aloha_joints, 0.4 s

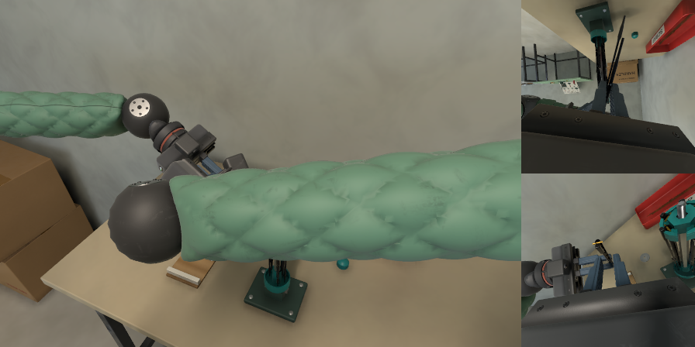R joints 109 16 -98 133 -140 87 138, 591 164 996, 84 29 -46, 3 -87 -49, 19. L joints 107 71 -107 124 143 -42 102, 619 194 959, 3 -87 -48, 96 -11 27, 9. Torso joints 488. Camera 295 -122 1322, 65 46 -60, 57 -82 -2
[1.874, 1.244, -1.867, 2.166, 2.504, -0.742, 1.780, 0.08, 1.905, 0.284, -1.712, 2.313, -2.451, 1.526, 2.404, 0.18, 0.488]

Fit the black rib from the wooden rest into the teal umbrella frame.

[1.875, 1.243, -1.867, 2.166, 2.504, -0.743, 1.781, 0.00, 1.905, 0.283, -1.712, 2.311, -2.451, 1.525, 2.403, 0.00, 0.488]
